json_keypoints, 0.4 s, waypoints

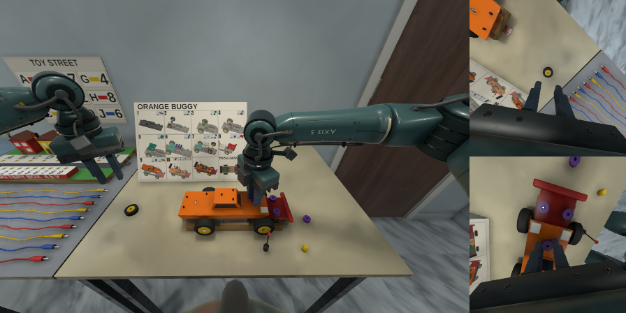R 408 -53 90, -1 -1 -100, -88 -48 1, 20. L 419 321 159, 0 0 -100, -44 90 0, 27. Base. Head 0 35. Camera 117 0 433, 82 0 -57, 0 -100 0
{"right": {"points": [408.5, -51.9, 210.3, 425.0, -43.3, 90.1, 390.1, -62.5, 90.5]}, "left": {"points": [419.1, 320.7, 279.3, 408.6, 341.5, 159.3, 429.2, 299.7, 159.3]}, "base": [0.0, 0.0, 0.000], "head": [0.001, 0.610]}

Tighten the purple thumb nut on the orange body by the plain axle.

{"right": {"points": [408.8, -51.5, 210.3, 432.4, -48.0, 90.1, 383.6, -57.5, 90.5]}, "left": {"points": [419.3, 320.5, 279.5, 408.7, 341.3, 159.5, 429.4, 299.5, 159.5]}, "base": [-0.1, -0.1, 0.000], "head": [0.004, 0.610]}
